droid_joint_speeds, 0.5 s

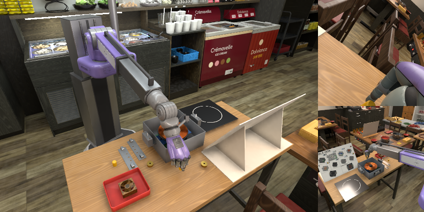R joints 13 79 252 -7 -43 12, 860 -189 49, 0 0 -100, 93 -37 0, 0, tips 15 35 121, 16 63 122, 7 32 72, -8 28 66, -17 31 57. Torso joints 706. Base. Camera 1161 -621 668, -59 60 -54, 71 70 0

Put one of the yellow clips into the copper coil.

[-0.31, 0.18, -0.040, -0.77, -0.80, 1.66, 0.99, 0.000, 0.000, 0.000, 0.000, 0.002, 0.000, 0.000, 0.000, 0.000, 0.000, 0.002, -0.002, 0.000, 0.000, 0.000, 0.000, 0.000, 0.000, 0.000]
